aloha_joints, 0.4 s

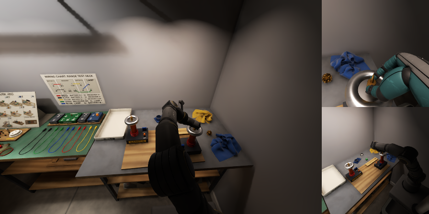R joints 113 -32 108 95 -19 77 146, 470 -73 1062, 42 -37 -83, -67 -74 0, 3, tips 10 29 103, 13 51 105, 5 38 52. Torso joints 521. Base. Head -3 34. Camera 28 154 1512, 82 -5 -56, -6 -100 0
[1.980, -0.556, 1.890, 1.667, -0.330, 1.337, 2.543, 0.04, 0.010, 0.029, 0.103, 0.013, 0.051, 0.105, 0.005, 0.038, 0.052, 0.521, 0.000, 0.000, 0.000, -0.059, 0.599]

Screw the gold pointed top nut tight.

[1.975, -0.556, 1.887, 1.669, -0.331, 1.339, 2.544, 0.04, 0.011, 0.028, 0.104, 0.013, 0.052, 0.105, 0.005, 0.038, 0.052, 0.521, 0.000, 0.000, 0.000, -0.061, 0.599]
